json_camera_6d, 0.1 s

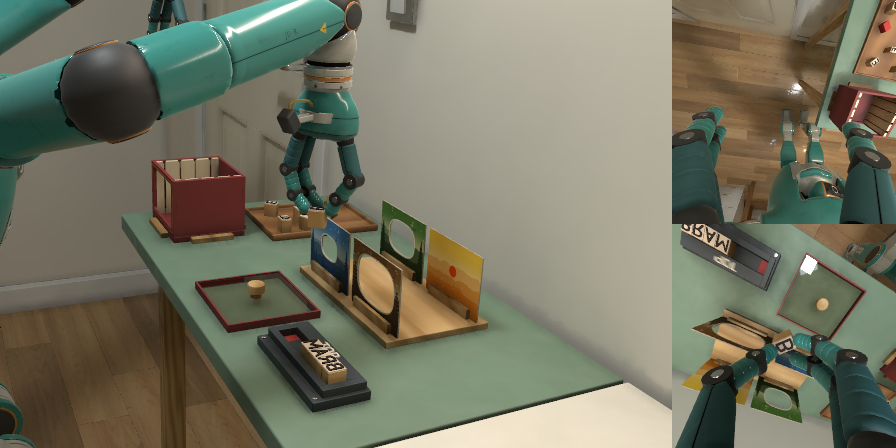R -18 -27 993, -5 94 34, -83 -23 51, 14, tips 0 -16 145, 12 18 147, -12 14 146. L -309 -332 1458, -6 94 33, 53 31 -79, 126, tips 0 75 145, 12 -74 147, -12 -74 147. Base. Camera 1254, 6 -94 -33
{"right": {"position": [-0.018, -0.027, 0.993], "rotation": [-0.559, 0.251, -0.790, -0.828, -0.229, 0.512], "gripper": 0.014, "thumb": [0.000, -0.016, 0.145], "index": [0.012, 0.018, 0.147], "middle": [-0.012, 0.014, 0.146]}, "left": {"position": [-0.309, -0.332, 1.458], "rotation": [0.846, -0.129, 0.517, 0.530, 0.306, -0.791], "gripper": 0.126, "thumb": [0.000, 0.075, 0.145], "index": [0.012, -0.074, 0.147], "middle": [-0.012, -0.074, 0.147]}, "base": [0.000, 0.000, 0.000]}

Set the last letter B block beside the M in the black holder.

{"right": {"position": [-0.025, 0.012, 0.945], "rotation": [-0.292, 0.302, -0.907, -0.955, -0.142, 0.260], "gripper": 0.000, "thumb": [0.000, -0.012, 0.144], "index": [0.012, 0.013, 0.145], "middle": [-0.012, 0.013, 0.146]}, "left": {"position": [-0.309, -0.332, 1.458], "rotation": [0.846, -0.129, 0.517, 0.530, 0.306, -0.791], "gripper": 0.126, "thumb": [0.000, 0.075, 0.145], "index": [0.012, -0.074, 0.147], "middle": [-0.012, -0.074, 0.147]}, "base": [0.000, 0.000, 0.000]}
